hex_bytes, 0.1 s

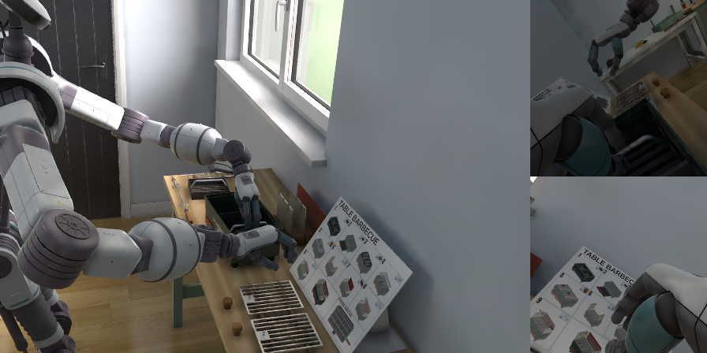R 104 867 1287, 57 79 22, 74 -61 29, 24, tips 22 36 153, 30 80 155, 6 81 155. L 11 931 1585, 14 95 -26, -37 30 88, 0, tips 21 -47 153, 29 -67 154, 6 -69 155. Base. Camera 1053, 3 43 90, 100 -7 0

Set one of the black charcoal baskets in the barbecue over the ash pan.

800800800800800800CBF800800800800800800800800800804813819800800800FFF800800800800800800800800800800800800
